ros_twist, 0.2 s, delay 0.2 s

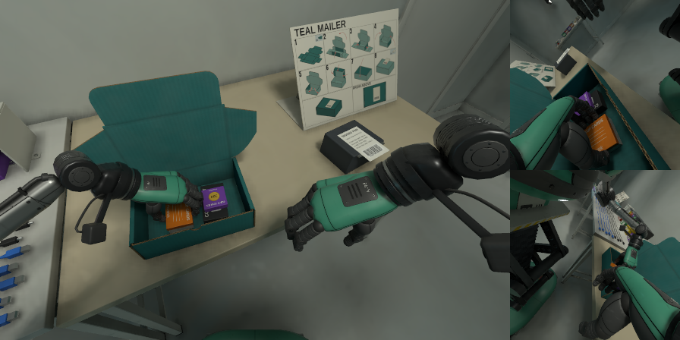R 289 -111 927, -1 2 -100, -5 100 2, 67, tips 15 5 125, 21 88 125, 4 88 125, -13 88 122, -27 86 110. L 400 171 817, 8 1 -100, -30 95 -2, 56, tips 14 -7 124, 21 -78 126, 5 -78 126, -12 -73 122, -28 -74 109. Base. Head 0 42. Camera 142 0 1279, 64 0 -77, 0 -100 0

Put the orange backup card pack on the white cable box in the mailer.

right_twist: {linear: {x: 0.000, y: 0.000, z: 0.000}, angular: {x: 0.00, y: 0.00, z: 0.00}}
right_gripper: {position: 0.068}
right_thumb: {thumb_x: 0.000, thumb_y: 0.000, thumb_z: 0.000}
right_index: {index_x: 0.000, index_y: 0.000, index_z: 0.000}
right_middle: {middle_x: 0.000, middle_y: 0.000, middle_z: 0.000}
right_ring: {ring_x: 0.000, ring_y: 0.000, ring_z: 0.000}
right_little: {little_x: 0.000, little_y: 0.000, little_z: 0.000}
left_twist: {linear: {x: 0.000, y: 0.000, z: 0.000}, angular: {x: 0.00, y: 0.00, z: 0.00}}
left_gripper: {position: 0.068}
left_thumb: {thumb_x: 0.000, thumb_y: 0.023, thumb_z: 0.000}
left_index: {index_x: 0.001, index_y: -0.040, index_z: 0.000}
left_middle: {middle_x: 0.000, middle_y: -0.039, middle_z: 0.000}
left_ring: {ring_x: 0.000, ring_y: -0.038, ring_z: 0.000}
left_little: {little_x: 0.000, little_y: -0.029, little_z: 0.000}
cmd_vel: {linear: {x: 0.000, y: 0.000}, angular: {z: 0.00}}
head: {pan: 0.00, tilt: 0.00}
